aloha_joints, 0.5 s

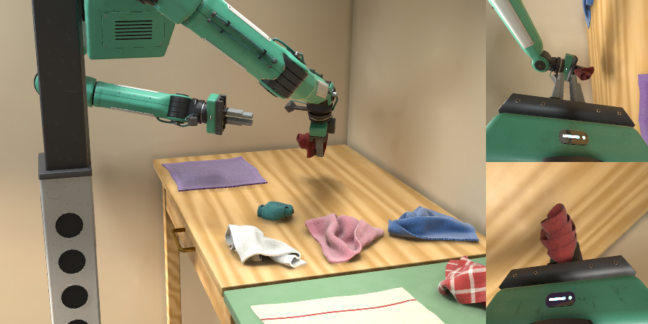R joints 52 -8 -82 46 56 -52 -97, 628 182 239, 17 33 -93, 44 82 37, 12. L joints -35 17 -6 116 119 -16 144, 406 193 348, 88 -46 -10, 3 27 -96, 12. Torso joints 885. Base. Camera -136 -1748 846, 25 92 -30, 97 -26 0
[-0.604, 0.291, -0.103, 2.019, 2.077, -0.277, 2.521, 0.11, 0.915, -0.145, -1.430, 0.796, 0.985, -0.908, -1.687, 0.11, 0.885, 0.000, 0.000, 0.000]

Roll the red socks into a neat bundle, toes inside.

[-0.611, 0.288, -0.096, 2.023, 2.081, -0.284, 2.517, 0.11, 0.786, -0.088, -1.379, 0.773, 1.007, -0.566, -1.845, 0.07, 0.885, 0.000, 0.000, 0.000]
